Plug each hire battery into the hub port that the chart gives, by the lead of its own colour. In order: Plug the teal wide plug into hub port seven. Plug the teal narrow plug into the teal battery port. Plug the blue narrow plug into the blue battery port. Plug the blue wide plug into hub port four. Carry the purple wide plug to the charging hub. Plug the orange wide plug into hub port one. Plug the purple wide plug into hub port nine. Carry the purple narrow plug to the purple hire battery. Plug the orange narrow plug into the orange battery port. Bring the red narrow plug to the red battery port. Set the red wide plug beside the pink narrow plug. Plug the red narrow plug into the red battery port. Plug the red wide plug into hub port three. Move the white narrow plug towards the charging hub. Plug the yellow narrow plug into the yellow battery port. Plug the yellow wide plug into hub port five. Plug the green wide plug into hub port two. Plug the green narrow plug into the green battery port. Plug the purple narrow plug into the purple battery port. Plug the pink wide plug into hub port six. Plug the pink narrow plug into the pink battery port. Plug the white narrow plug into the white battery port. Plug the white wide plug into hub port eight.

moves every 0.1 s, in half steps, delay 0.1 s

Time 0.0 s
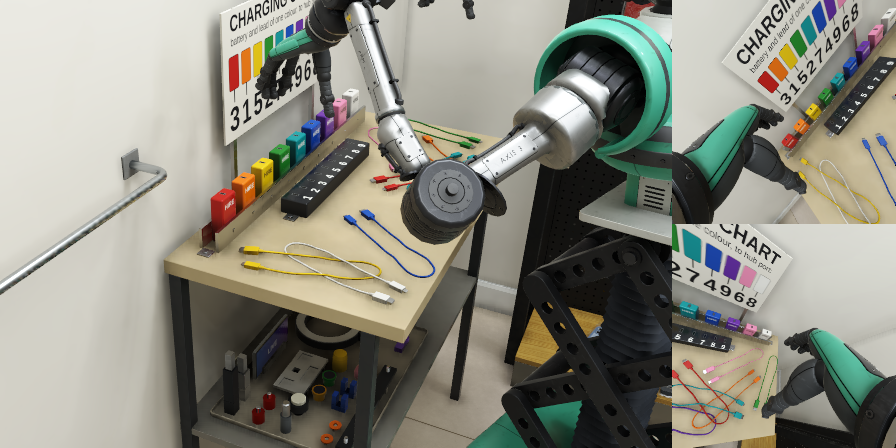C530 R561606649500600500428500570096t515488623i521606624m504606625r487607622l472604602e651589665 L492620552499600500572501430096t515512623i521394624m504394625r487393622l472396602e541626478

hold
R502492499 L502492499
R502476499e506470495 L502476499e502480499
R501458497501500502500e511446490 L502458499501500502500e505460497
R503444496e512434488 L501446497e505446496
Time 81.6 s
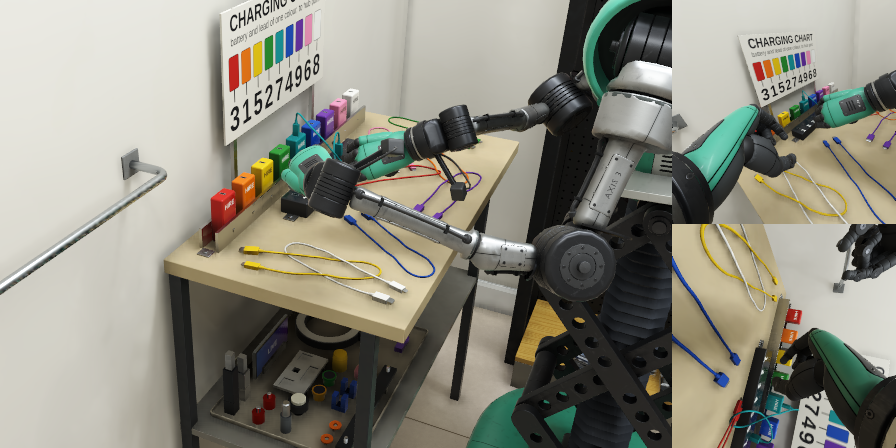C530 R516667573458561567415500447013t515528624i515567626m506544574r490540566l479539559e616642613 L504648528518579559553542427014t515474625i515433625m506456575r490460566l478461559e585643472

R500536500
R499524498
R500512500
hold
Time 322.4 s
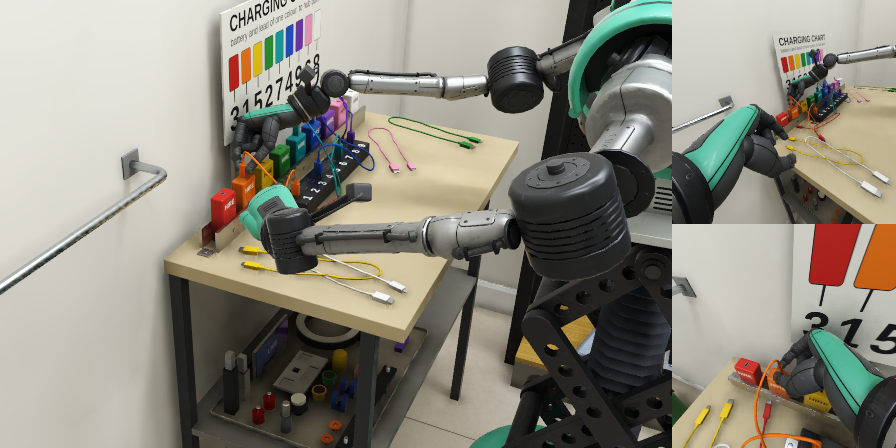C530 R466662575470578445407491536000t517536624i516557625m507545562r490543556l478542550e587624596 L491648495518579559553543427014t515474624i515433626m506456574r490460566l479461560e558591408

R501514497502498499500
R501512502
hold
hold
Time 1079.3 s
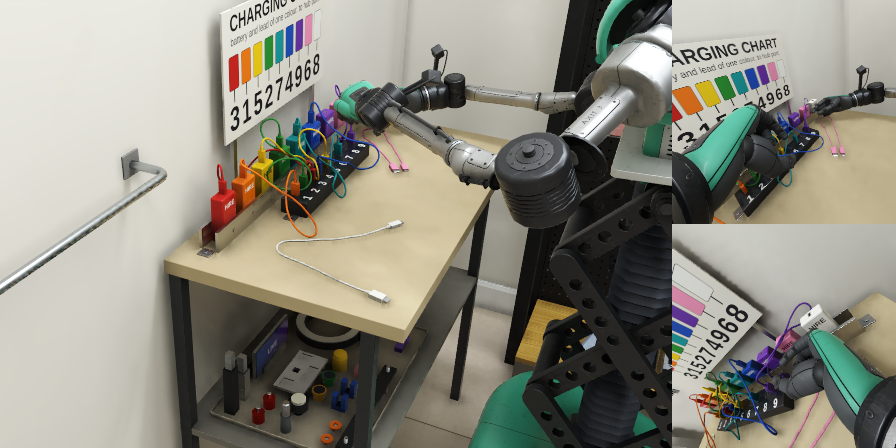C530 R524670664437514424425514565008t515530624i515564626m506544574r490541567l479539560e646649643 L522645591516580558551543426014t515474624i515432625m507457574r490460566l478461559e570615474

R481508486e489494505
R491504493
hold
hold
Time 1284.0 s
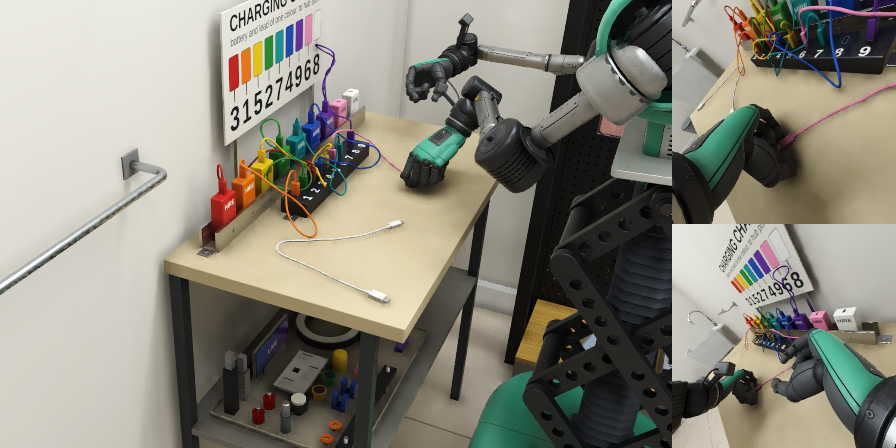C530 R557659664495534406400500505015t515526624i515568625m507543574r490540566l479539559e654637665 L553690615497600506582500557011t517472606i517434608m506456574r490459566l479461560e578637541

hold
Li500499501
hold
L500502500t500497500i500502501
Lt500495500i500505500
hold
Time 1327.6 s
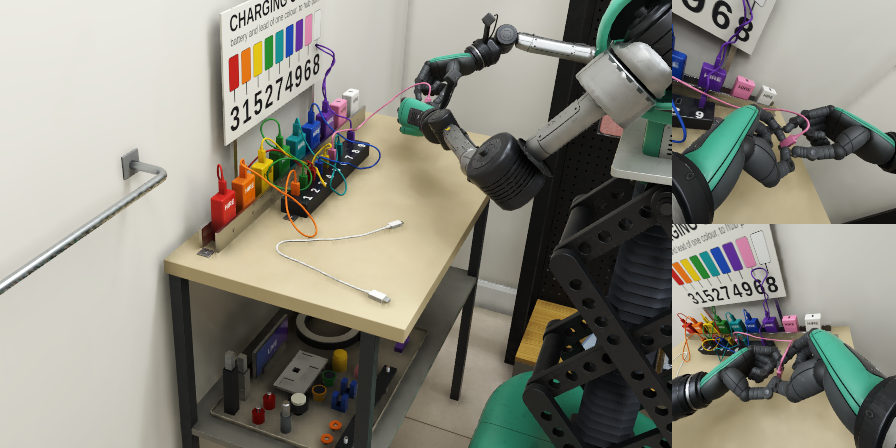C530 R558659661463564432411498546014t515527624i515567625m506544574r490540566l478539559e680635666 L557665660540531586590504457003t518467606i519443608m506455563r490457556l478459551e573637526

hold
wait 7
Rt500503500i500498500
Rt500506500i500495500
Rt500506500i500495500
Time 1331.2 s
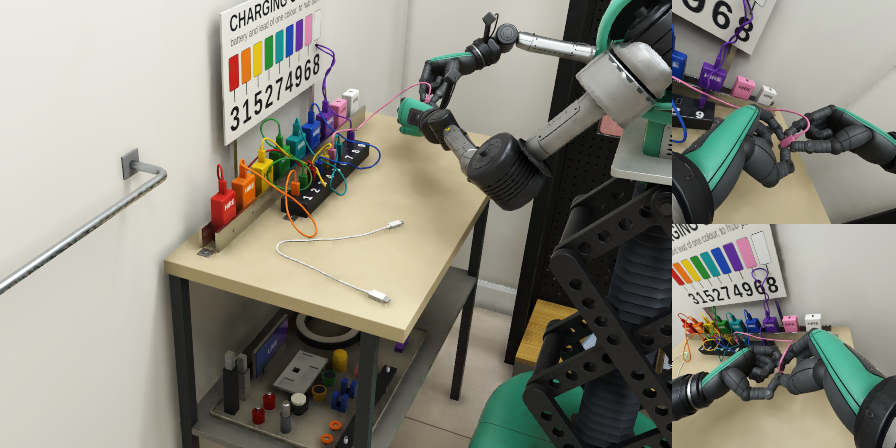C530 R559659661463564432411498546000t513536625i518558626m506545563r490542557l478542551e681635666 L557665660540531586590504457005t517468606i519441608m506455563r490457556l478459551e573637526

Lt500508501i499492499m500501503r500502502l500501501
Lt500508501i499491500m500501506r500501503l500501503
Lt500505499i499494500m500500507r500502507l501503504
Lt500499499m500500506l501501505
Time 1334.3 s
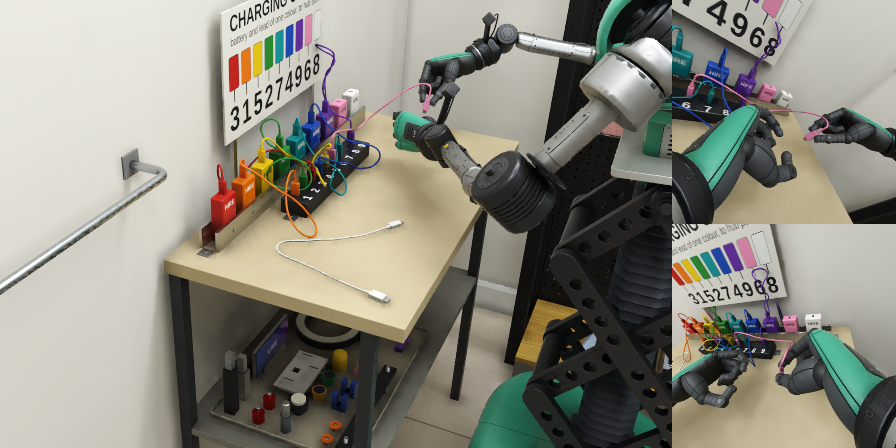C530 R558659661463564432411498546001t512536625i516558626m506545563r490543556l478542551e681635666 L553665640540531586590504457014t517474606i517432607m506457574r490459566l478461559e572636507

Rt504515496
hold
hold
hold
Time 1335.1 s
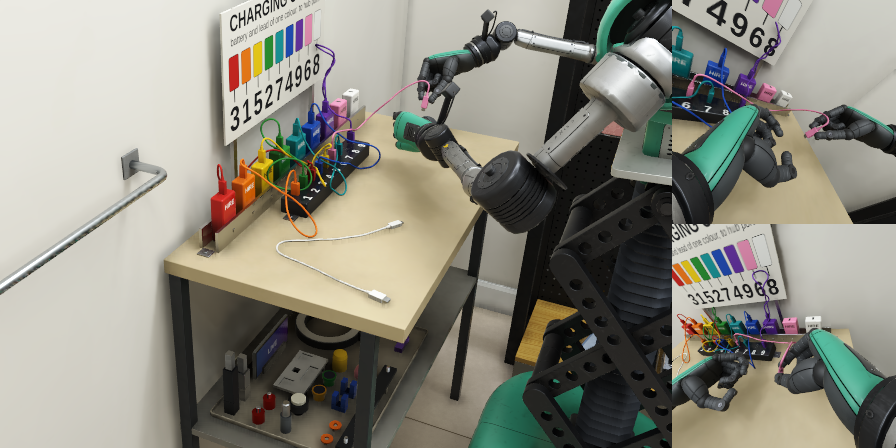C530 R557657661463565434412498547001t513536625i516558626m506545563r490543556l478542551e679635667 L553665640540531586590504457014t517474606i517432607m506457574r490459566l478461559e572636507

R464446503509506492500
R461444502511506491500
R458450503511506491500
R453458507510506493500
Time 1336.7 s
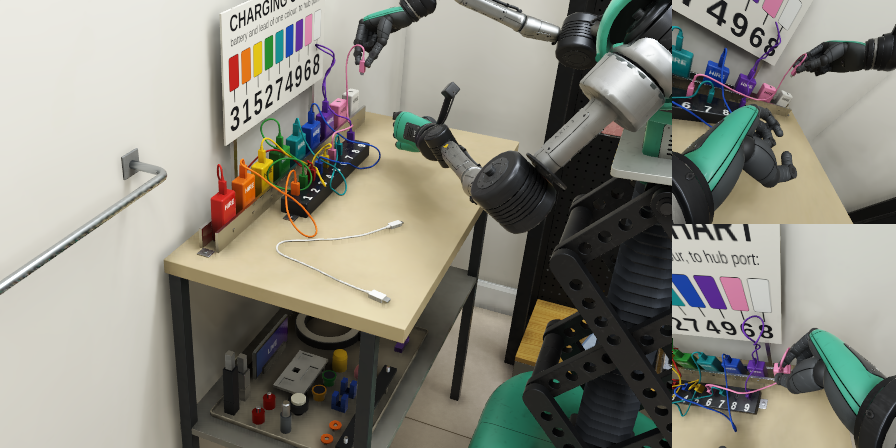C530 R522641669469582452418501557001t513536625i516558626m506545563r490543556l478542551e639627670 L553665640540531586590504457014t517474606i517432607m506457574r490459566l478461559e572636507

hold
R495504502500498500500t503517495i503484495 L496494500500498500500
R488510507t503517494i503484494 L491488500500496500500
R478518514500496500500i503483494 L485480500500494500500
R469526518500494500500t503517494 L478472499500490500500e486488497
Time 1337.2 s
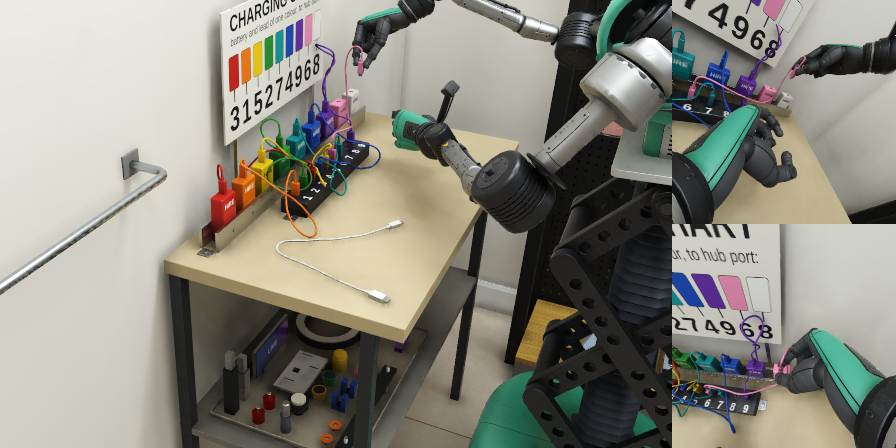C530 R521642670469582452417501556001t513536625i516558627m506545563r490543556l478542551e637627670 L553664640539531587591504458014t517474606i517432607m506457574r490459566l478461559e571636507

R463530520500494500500 L473466499500488500500
R463532520500496500500 L471462499500488500500
R469530514502496499500 L471460499500488500500
R478530505 L471462499500486500500
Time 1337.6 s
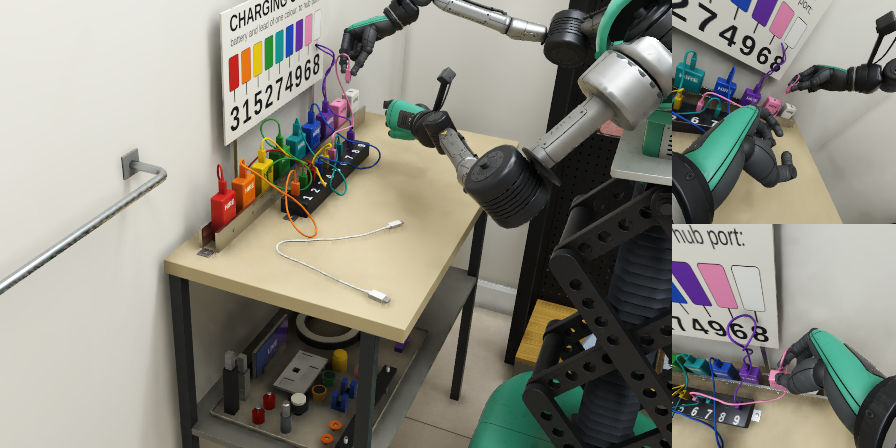C530 R514649674471582451415502553000t512536625i517558627m506545563r490543556l478542551e630625667 L547657640532531590594504466014t517474606i517432607m506457574r490459566l478461559e568633506

R486526497 L473464499500488500500
R492524492500500500500 L476468500500488500500
R496516491 L480476500501492502500
R499512492 L489484500500496500500
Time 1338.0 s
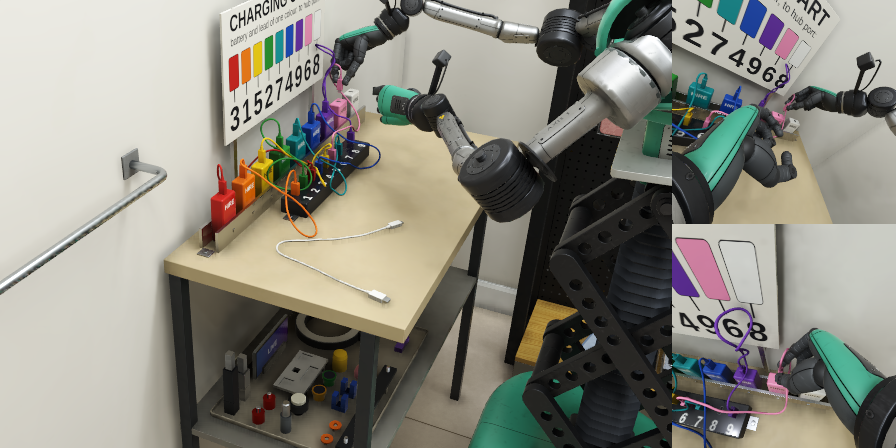C530 R510655674472582451414502551000t512536625i517558627m506545563r490543556l478542551e626624665 L540649640523531592597504474014t517474606i517432607m506457574r490459566l478461559e566631506

L496492500500498500500
R500502500 L500496500
hold
hold
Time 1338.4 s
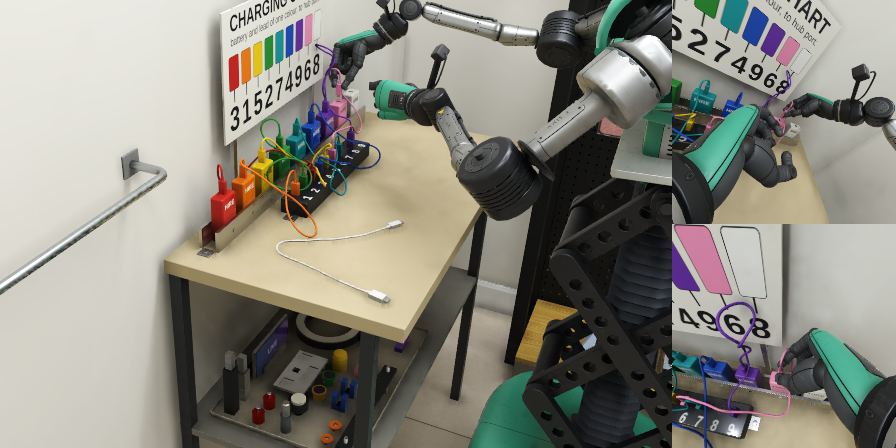C530 R510656673473582451414502551000t512536625i517558627m506545563r490543556l478542551e626625664 L539647640521531593597504476014t517474606i517432607m506457574r490459566l478461559e566631506

L500500500
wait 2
R500502500499502498500
R500506500497504497500
R500506500497506497500
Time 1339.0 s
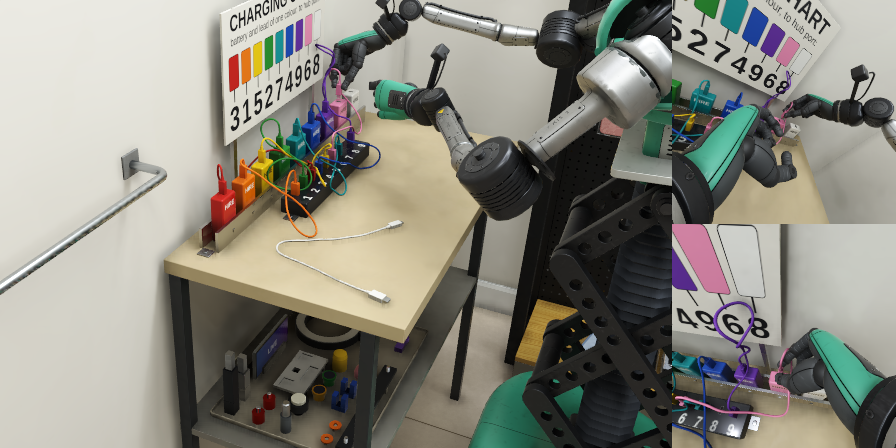C530 R510657673473582450415503552000t512536625i517558627m506545563r490543556l478542551e626625664 L539647640521531593597504476014t517474606i517432607m506457574r490459566l478461559e566631507

R500504500
hold
hold
R500500500
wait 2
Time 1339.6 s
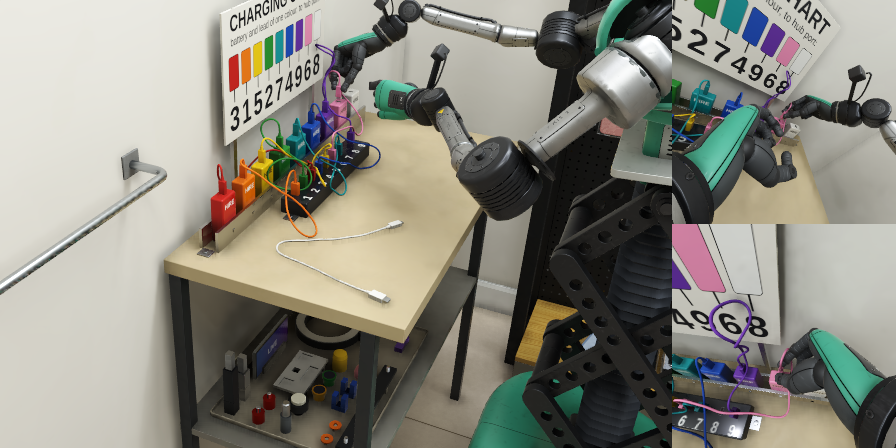C530 R510658673472582450416505554000t512536625i517558627m506545563r490543556l478542551e626625664 L539647640521531593597504476014t517474606i517432607m506457574r490459566l478461559e566631507

hold
R502502499t504520494i502481493
R501504502t504520493i502480492
R501504502
R500504500
R500506500
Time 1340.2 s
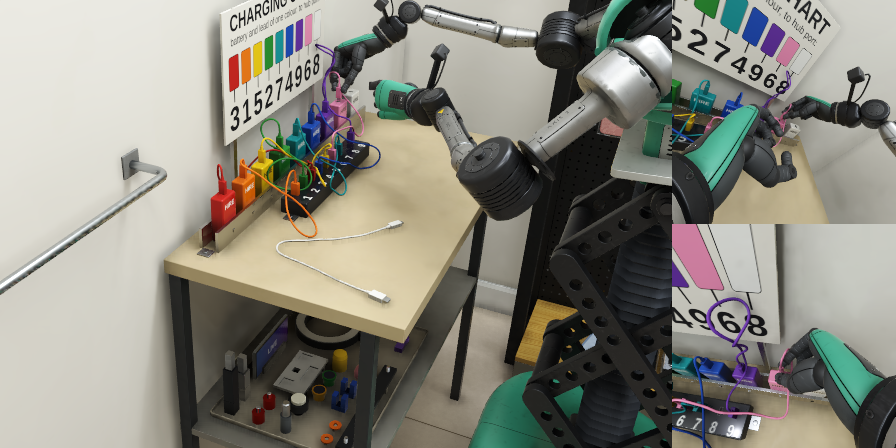C530 R510658674472582450416505554000t512536625i516558626m506545563r490543556l478542551e626625664 L539647640521531593597504476014t517474606i517432607m506457574r490459566l478461559e566631507

R500506500
hold
hold
hold
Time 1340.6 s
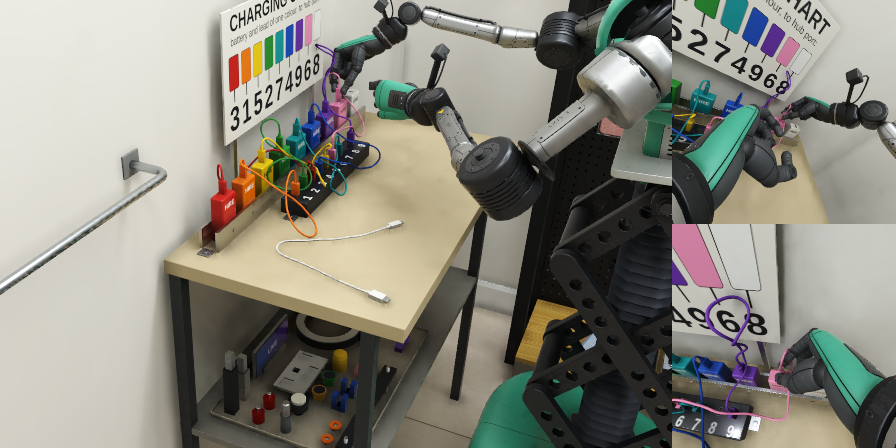C530 R510659673472582450416505554000t513536625i516558626m506545563r490543556l478542551e626625663 L539647640521531593597504476014t517474606i517432607m506457574r490459566l478461559e566631507

hold
hold
hold
hold
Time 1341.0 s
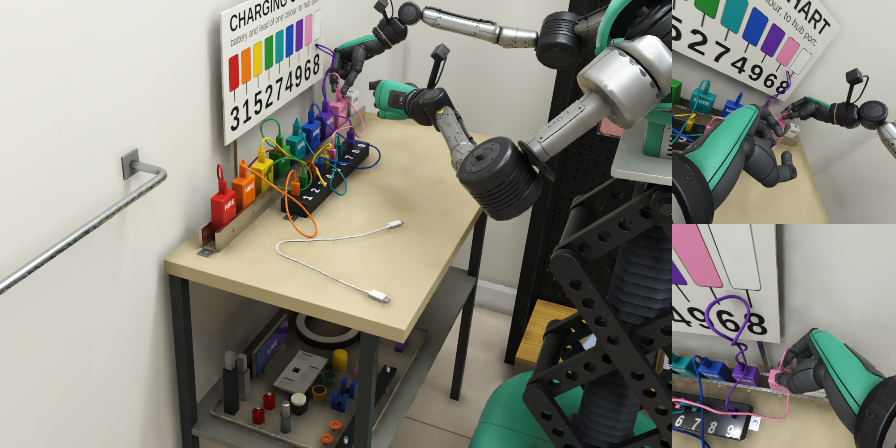C530 R510659674472582450416505554000t513536625i516558626m506545563r490543556l478542551e626625663 L539647640521531593597504476014t517474606i517432607m506457574r490459566l478461559e566631507

R502506499t505528489i505473488
R501508497t505531487i506470486
R500508500
R501510502
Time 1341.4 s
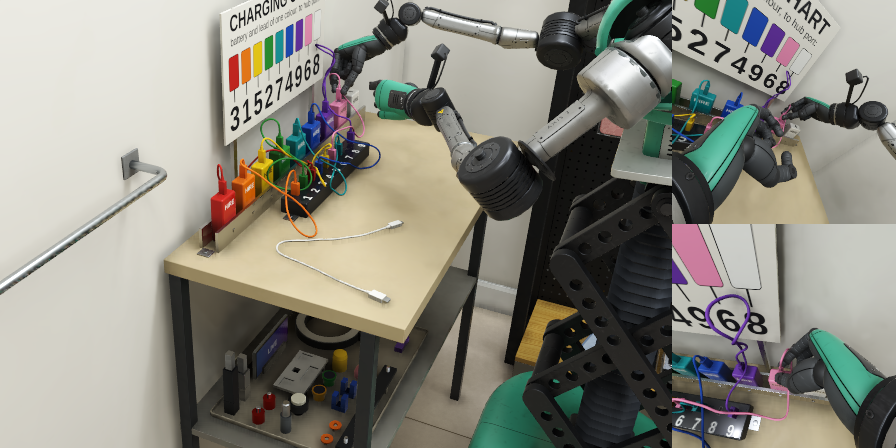C530 R510659673472582450416504554000t513536625i516558626m506545563r490543556l478542551e626626663 L539647640521531593597504476014t517474606i517432607m506457574r490459566l478461559e566631507

hold
R501512497
R501512497
R502512499
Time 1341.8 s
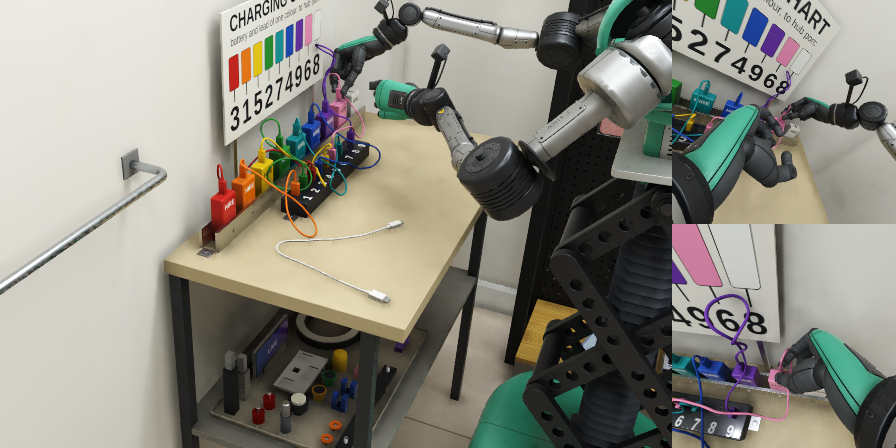C530 R510660673472582450416504554000t513536625i516557626m506545563r490543556l478542551e626626663 L539647640521531593597504476014t517474606i517432607m506457574r490459566l478461559e566631507

hold
hold
hold
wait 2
R500514500t506536483i507466482
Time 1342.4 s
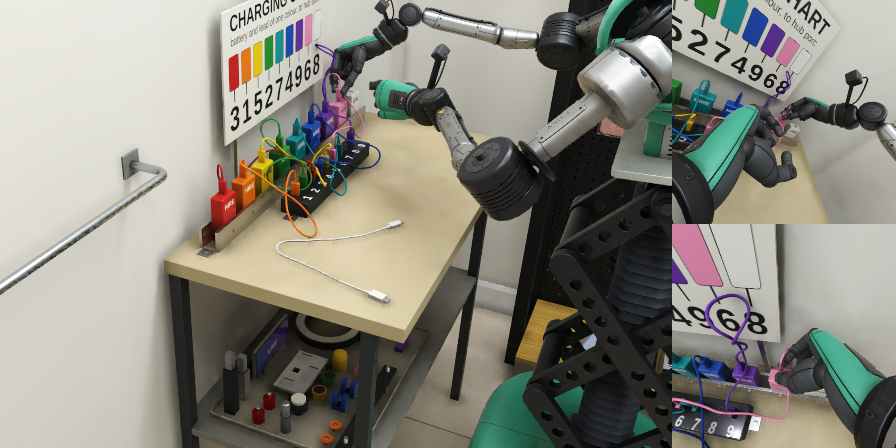C530 R510660673472582450416504554000t513536625i516557626m506545563r490543556l478542551e626626663 L539647640521531593597504476014t517474606i517432607m506457574r490459566l478461559e566631507

R499518498t506537482i507465481
R500518500
R501516502
R503516501
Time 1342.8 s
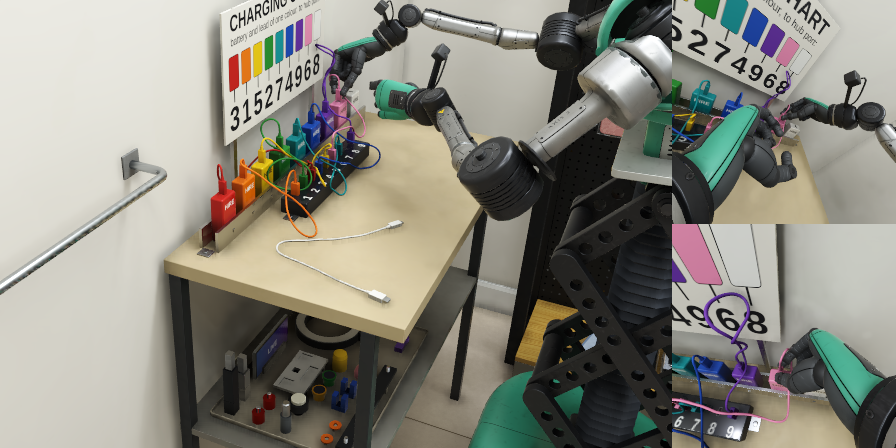C530 R510660673471582450416504554000t513537625i516557626m506545563r490543556l478542551e626626663 L539647640521531593597504476014t517474606i517432607m506457574r490459566l478461559e566631507

R501518497
hold
R502518499
hold
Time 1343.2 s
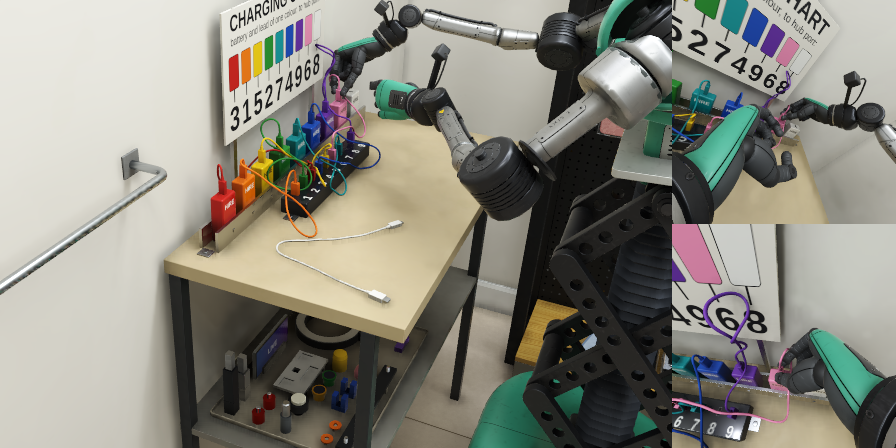C530 R510660673471582450416504554000t513537625i516557626m506545563r490543556l478542551e626626663 L539647640521531593597504476014t517474606i517432607m506457574r490459566l478461559e566631507

hold
hold
hold
hold
R499520498t506539480i507463479
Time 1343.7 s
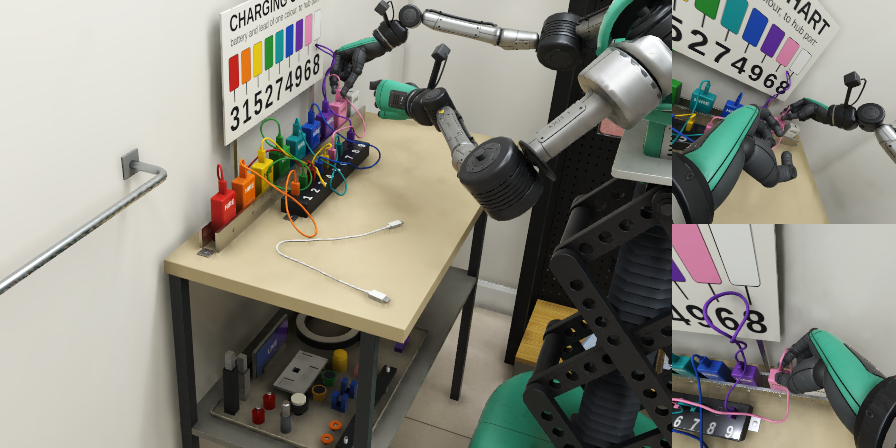C530 R510660673471582450416504554000t513537625i516557626m506545563r490543556l478542551e626626663 L539647640521531593597504476014t517474606i517432607m506457574r490459566l478461559e566631507

R499522498
R500522500
hold
R502520499
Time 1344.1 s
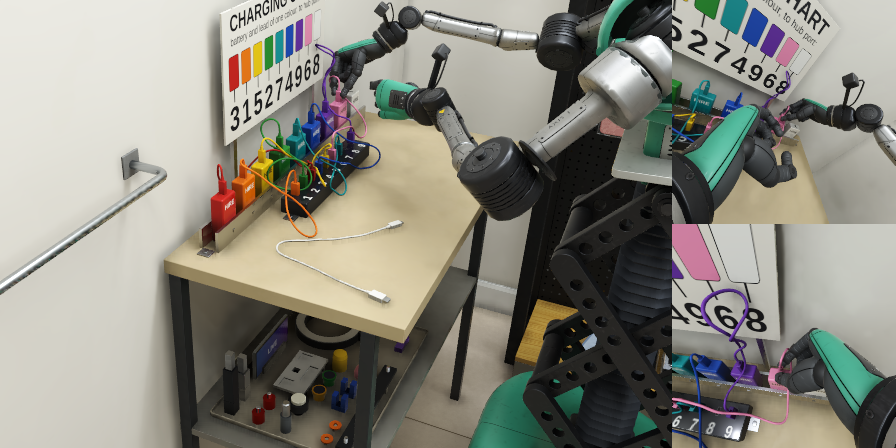C530 R510661673471582450416504554000t513537625i517557626m506545563r490543556l478542551e626626663 L539647640521531593597504476014t517474606i517432607m506457574r490459566l478461559e566631507

R501522497
hold
R502522499
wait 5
R499522498t507540479i507461477
R499524498
R502524499
hold
hold
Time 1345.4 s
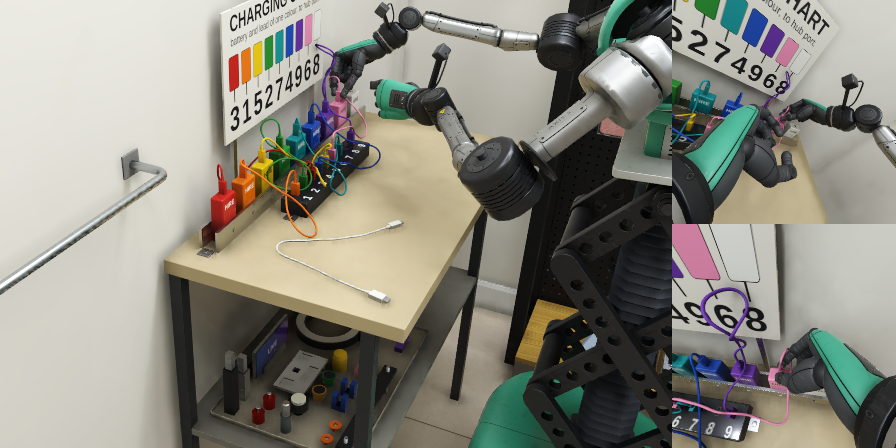C530 R510661673471582450416503554000t513537625i517557626m506545563r490543556l478542551e626626663 L539647640521531593597504476014t517474606i517432607m506457574r490459566l478461559e566631507

R501524497
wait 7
R498512501
R499500503
R497496503
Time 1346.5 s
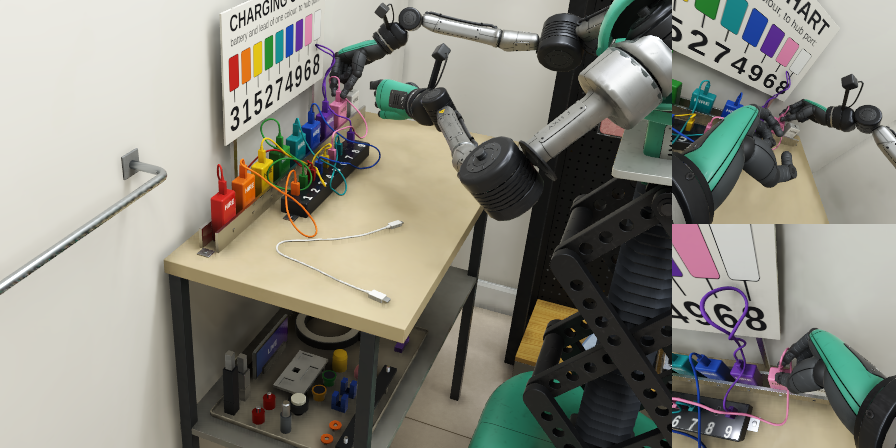C530 R510662673471582450416504554000t513537625i517557626m506545563r490543556l478542551e626626663 L539647640521531593597504476014t517474606i517432607m506457574r490459566l478461559e566631507

R499494503
R498494501500502500500
hold
hold
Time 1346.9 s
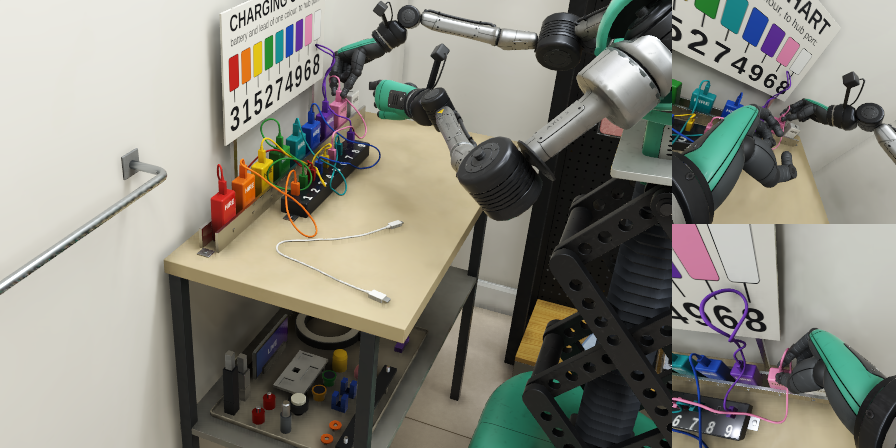C530 R510661673472582450416505555000t512537625i517557626m506545563r490543556l478542551e626626663 L539647640521531593597504476014t517474606i517432607m506457574r490459566l478461559e566631506

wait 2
R499496503t508536482i507465481m500500501r500500501
R499498503t506520492i503481491m500500502r500499502l500500502
Rt504499498i500501498m500499506r500499505l501497505
Rt503492499i498509499m500499506r500498505l501497507
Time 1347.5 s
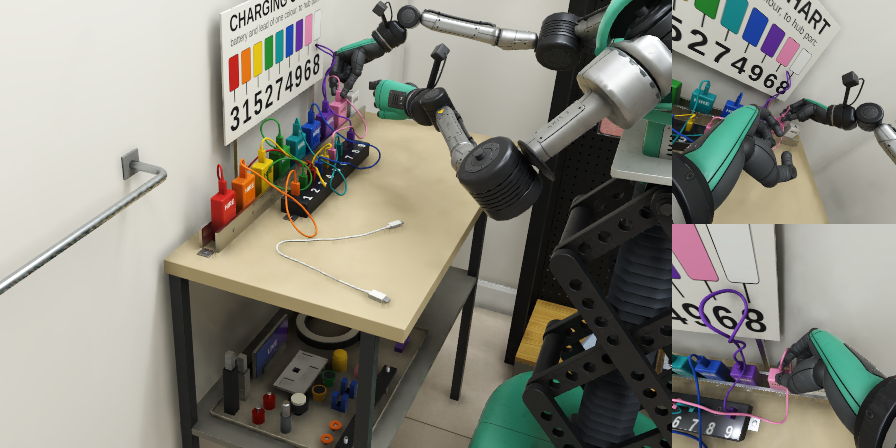C530 R510661674472582450417505555000t513536625i517557626m506545564r490542557l478542552e625626663 L539647640521531593597504476014t517474606i517432607m506457574r490459566l478461559e566631506

R502494504t503491499i498510499m500500506
R504492509t502492500i498509500m500501504r500500502l500500504
R507490516t500497500i498506500m500500502r500500502
R510486522t499500501i498504501m500500502
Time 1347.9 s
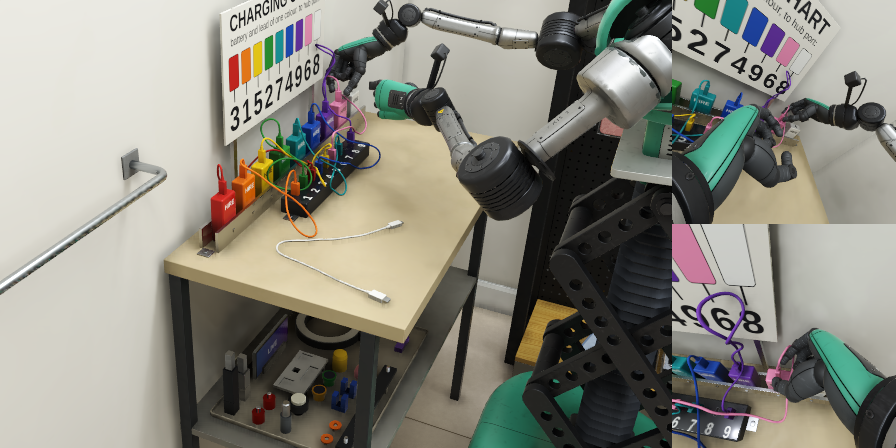C530 R510660675472582450417505555014t516526624i515566625m507545572r490541562l479539559e626626663 L539647640521531593597504476014t517474606i517432607m506457574r490459566l478461559e566631507

R513482525r500500502
R516480526t500501500r500500502
R522478530t500501500i500499500m500499501
R529478531i500497500r500499501
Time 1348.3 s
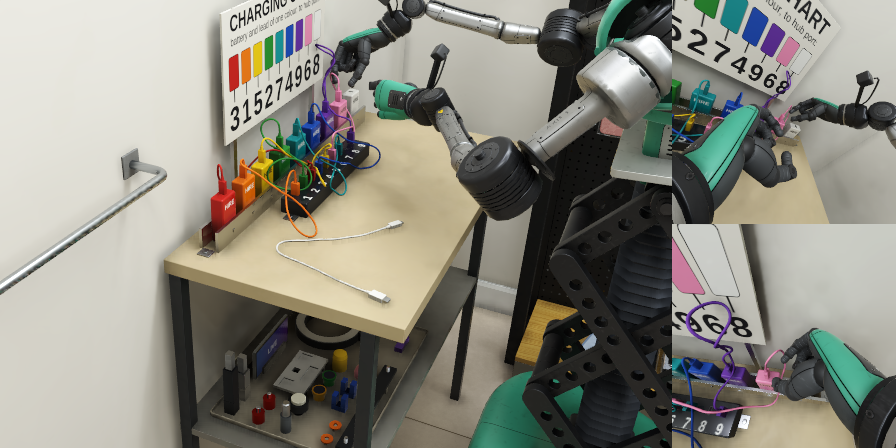C530 R513656680472582450417505555015t515527624i514569626m507544573r490541565l478539560e627624666 L539647640521531593597504476014t517474606i517432607m506457574r490459566l478461559e566631507

R534474533i501497500m500499501r500499501
R536474532i501497500
R529478527
R519486518i500499500
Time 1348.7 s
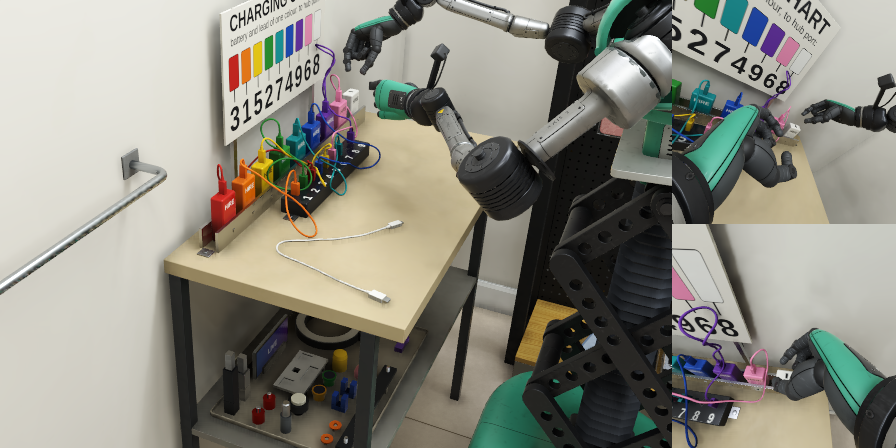C530 R520651687472582450417505555012t515528625i515566626m507543574r490540566l478539560e632624670 L539647640521531593597504476014t517474606i517432607m506457574r490459566l478461559e566631507

R508494509
R503498503
hold
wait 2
L501500493496500502500t500499500i500501500
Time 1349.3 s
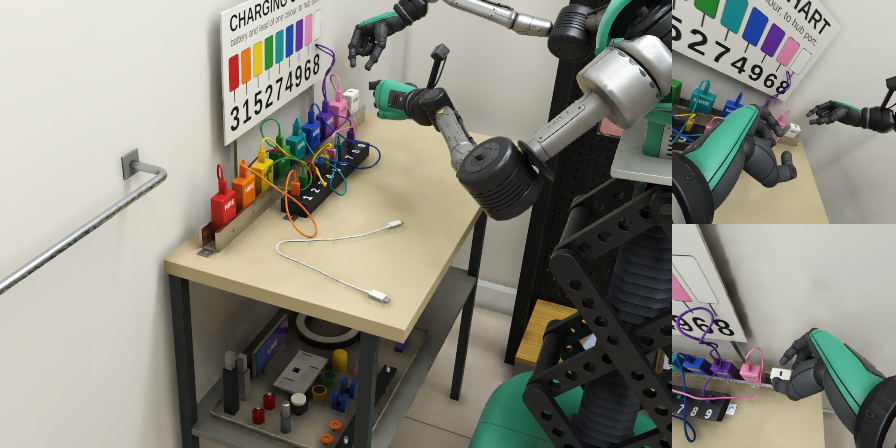C530 R522650689472582450417505555012t515527625i515566626m507543574r490540566l478539560e634623671 L539647640521531593597504476014t517474606i517432607m506457574r490459566l478461559e566631507

L501502482490502507500t500496499i500503499m500500499r500500499l501500499
L501504467482506510500t500499500i500501500m500500501r500501500l501500500e469454470
L502506454475510513500t500497499i500503499m500500499r500500499l500500499
L502506445471510515500t500501500i500500501m500500501r500500501l500500501
